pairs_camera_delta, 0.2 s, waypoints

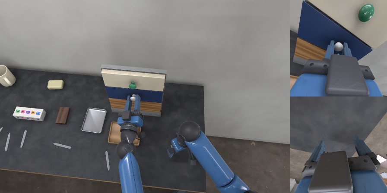R 156 234 980, 0 49 87, 92 -35 20, 94. L -48 10 947, 11 -86 49, 92 -10 -39, 29. Camera 1039, 0 -49 -87

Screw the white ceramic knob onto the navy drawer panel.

R: position x=+0 y=+0 z=+0 | L: position x=+0 y=+0 z=-2 rotation rx=+3.5 ry=-23.5 rz=+13.3 grip=-7
